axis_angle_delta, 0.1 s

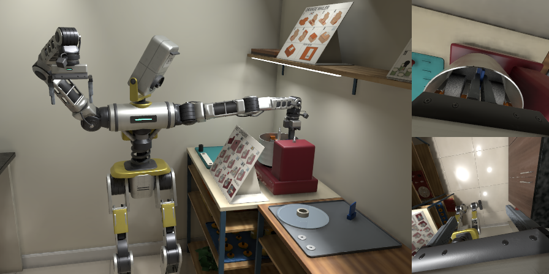R 402 -279 517, 0 0 -100, 0 -100 0, 110. L 62 783 199, 0 0 -100, 100 -10 0, 5. Base. Camera 1726 -216 749, -92 29 -27, 30 96 2

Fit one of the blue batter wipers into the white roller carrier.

right position: 0.0 0.0 0.0
left position: 0.0 0.0 -0.7; rotation: 0.99 -0.11 0.07 0.1; gripper: 0.0
